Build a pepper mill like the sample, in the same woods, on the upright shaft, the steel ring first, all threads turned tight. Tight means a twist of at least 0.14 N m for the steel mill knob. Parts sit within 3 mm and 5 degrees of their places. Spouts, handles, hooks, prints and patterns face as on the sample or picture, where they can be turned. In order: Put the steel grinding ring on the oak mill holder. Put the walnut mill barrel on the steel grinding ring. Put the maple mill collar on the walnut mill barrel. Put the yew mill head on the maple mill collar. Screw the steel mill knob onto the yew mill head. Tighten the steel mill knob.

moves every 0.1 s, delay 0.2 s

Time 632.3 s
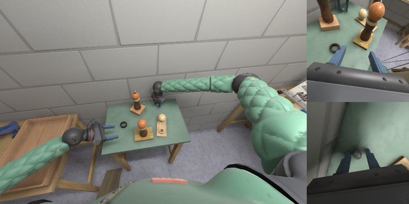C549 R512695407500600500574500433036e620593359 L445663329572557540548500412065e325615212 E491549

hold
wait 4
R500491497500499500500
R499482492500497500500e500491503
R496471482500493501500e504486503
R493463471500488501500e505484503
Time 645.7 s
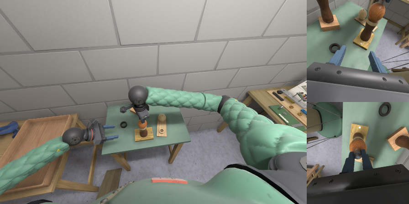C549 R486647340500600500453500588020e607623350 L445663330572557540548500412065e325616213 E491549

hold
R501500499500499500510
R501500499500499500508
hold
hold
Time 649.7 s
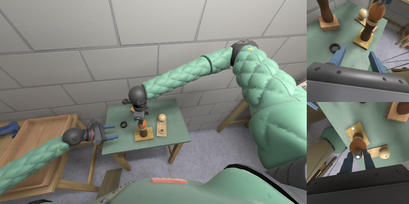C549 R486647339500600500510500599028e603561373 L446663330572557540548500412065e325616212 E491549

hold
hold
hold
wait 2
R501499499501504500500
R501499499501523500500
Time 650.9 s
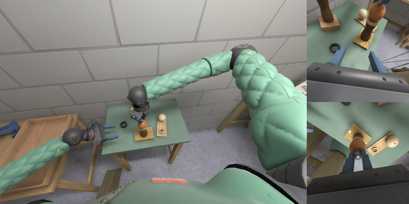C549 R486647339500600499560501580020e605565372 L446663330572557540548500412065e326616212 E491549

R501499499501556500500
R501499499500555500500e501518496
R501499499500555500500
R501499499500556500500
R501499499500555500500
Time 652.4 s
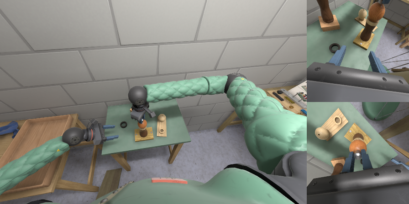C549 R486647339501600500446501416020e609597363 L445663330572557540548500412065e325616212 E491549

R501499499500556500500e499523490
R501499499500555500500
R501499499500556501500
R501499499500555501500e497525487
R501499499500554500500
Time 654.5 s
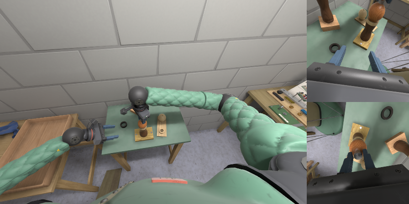C549 R486647339500600500431500573028e608620352 L445663330572557540548500412065e325616213 E491549

R501499499500445500500
R501499499500445500500e501476512
R502498499500446500500
R501498499500444500500
R501499499499445500500e499476511
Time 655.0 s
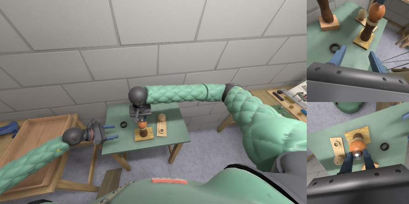C549 R486647339500600500402500479028e609607359 L445663330572557540548500412065e325616212 E491549

R501499499499445500500
R501498499500446500500
R501498499500445500500
R501498499500445500500e498478509
R501499499500445500500
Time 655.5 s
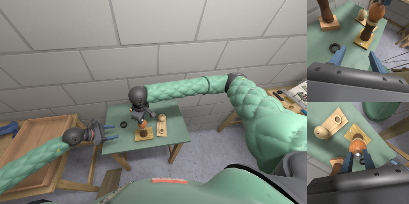C549 R486647339500600500467500405028e609594364 L445663330572557540548500412065e325616212 E491549

R501499499500445500500
R501498499500445501500
R502498499500445501500e498478506
R502499499500444500500
R501499499500445500500
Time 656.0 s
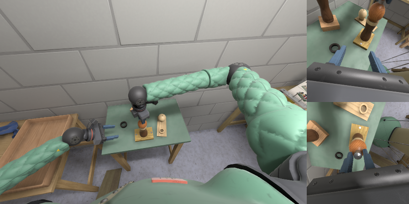C549 R486647339500600500564500423028e608583368 L446663330572557540548500412065e325616212 E491549

R501499499500445500500
R501498499500445500500
R501498499500444500500
R501499499500445500500e494481505
R501499499500445500500
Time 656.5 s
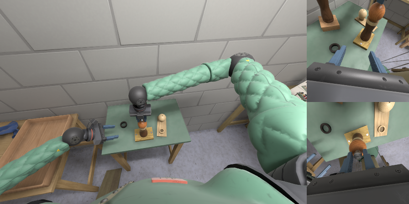C549 R486647339500600500599500515028e606573371 L445663330572557540548500412065e325616212 E491549

R501498499500444500500
R502499499500445500500
R501498499500450501500
R501499499500469500500
R501498499500488500500
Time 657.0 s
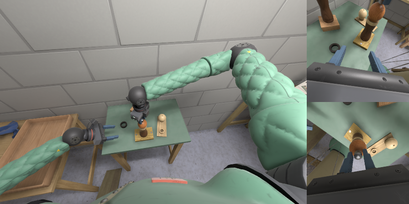C549 R486647339500600500538500593028e603563373 L446663330572557540548500412065e325616212 E491549

hold
R502499499500500500471
hold
hold
hold
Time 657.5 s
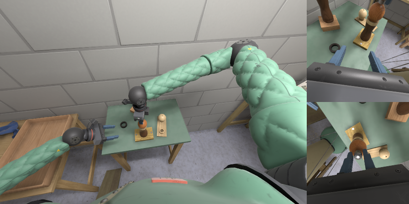C549 R486647339500600500510500599027e603561373 L446663330572557540548500412065e325616212 E491549

R501499499500504500500
R501499499500523500500e502505500
R501499499500543501500
R501499499500553500500
R501499499500556500500
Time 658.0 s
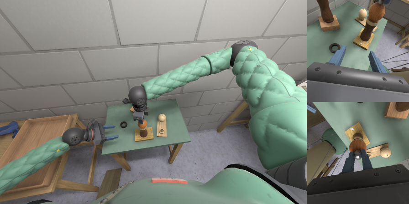C549 R486647339500600500524500597020e603561373 L446663330572557540548500412065e325616212 E491549

R501499499500556500500
R501499499500555500500
R501499499500554500500e502518496
R501499499500554500500
R501499499500556500500
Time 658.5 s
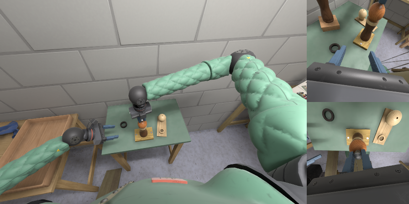C549 R486647339500600500595500531020e606571371 L446663330572557540548500412065e325616212 E491549

R501499498500555500500
R501499499500555500500e501519495
R501499499500554500500
R501499499500556500500
R502499499500556500500e500519494
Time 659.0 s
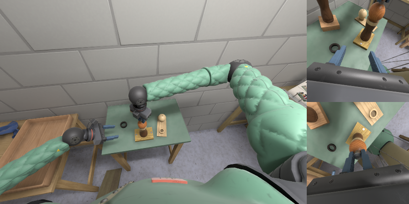C549 R486647339500600500577500436020e608581368 L445663330572557540548500412065e325616212 E491549

R501499499500556500500
R501499499500555500500
R501499498500555500500
R501500499500555500500
R501500499500556500500e499521492
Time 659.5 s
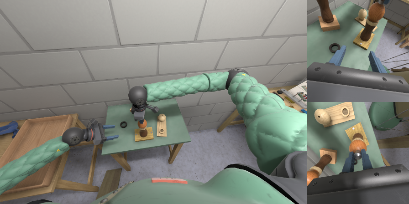C549 R486647339500600500484500401020e609592365 L445663330572557540548500412065e325616212 E491549

R501500499500555500500
R501500499500555500500
R501500499500555500500
R501500499500556500500e499524489
R501500499500554500500
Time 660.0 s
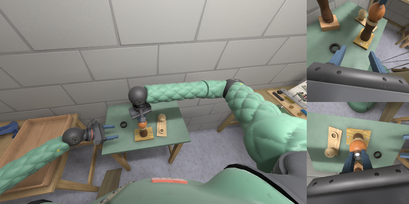C549 R486647339501600500408501461020e609604360 L445663330572557540548500412065e325616212 E491549

R501500499500555500500
R501500498501552500500e497523489
R501500498501533500500
R501500499500512500500
hold
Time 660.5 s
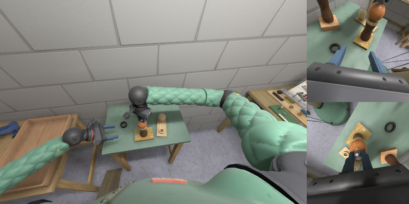C549 R486647339500600500418500558020e608617354 L445663330572557540548500412065e325616212 E491549

hold
R501500499500499500510
R501500499500499500508
hold
hold
R501499498500496500500
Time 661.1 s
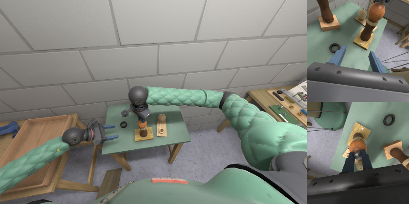C549 R486647340500600500425500566021e608618353 L445663330572557540548500412065e325616213 E491549

R501498498500477500500
R501498499500456501500
R501498500500447501500
R502499499500445500500e501473514
R502499499500444500500
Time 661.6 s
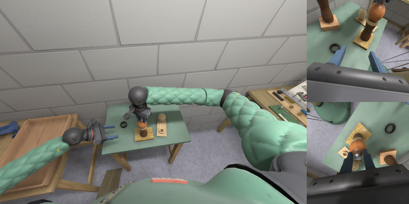C549 R486647339500600500408500538028e608614355 L445663330572557540548500412065e325616213 E491549

R501498499500445500500
R501498499500445500500
R501498499500445500500e499476511
R502499499500445500500
R501499499500445500500
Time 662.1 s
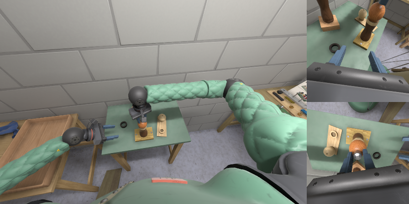C549 R486647339500600500420500440028e609601361 L445663330572557540548500412065e325616212 E491549

R501499499500445500500
R501498499500444500500e497477509
R501498499500444500500
R501499499500444500500
R501499499500444500500
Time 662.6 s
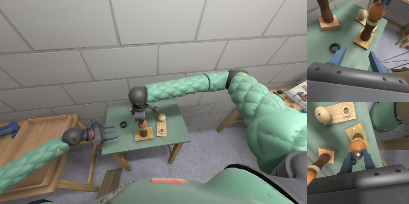C549 R486647339500600500509500400028e608589366 L445663330572557540548500412065e325616212 E491549

R501498499500444500500e496478507
R502499499500445500500
R501499499500444500500
R501499499500444500500
R501498499500445500500
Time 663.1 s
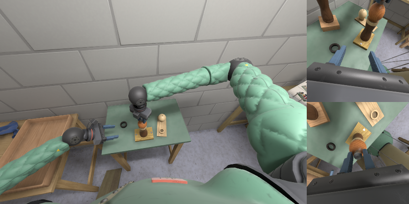C549 R486647339500600500590500457028e607578369 L445663330572557540548500412065e325616212 E491549

R501498499500444500500e494481505
R501498499500444500500
R502499499500444500500
R501499499500444500500
R501499498500445500500e492482504
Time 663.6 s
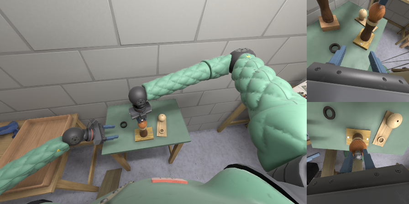C549 R486647339500600500584500555028e605568372 L445663330572557540548500412065e325616212 E491549

R501498499500449500500
R502498499499468500500
R502499499
R501499499500498500500
R501499499500500501472
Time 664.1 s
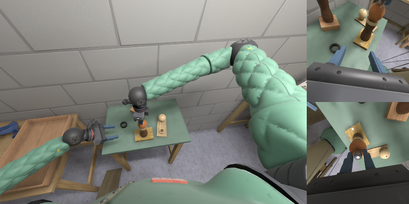C549 R486648339500600500509500600028e602560374 L446663330572557540548500412065e326616212 E491549

hold
hold
hold
R501499499501504500500
R501499499500523500500
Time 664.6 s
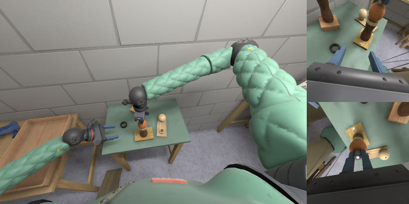C549 R486648339500600499507501600020e603560373 L446663330572557540548500412065e325616212 E491549

R501499499500543500500
R502499499500553500500e503517497
R502499499500555500500
R501499499500554500500
R501499499500556499500
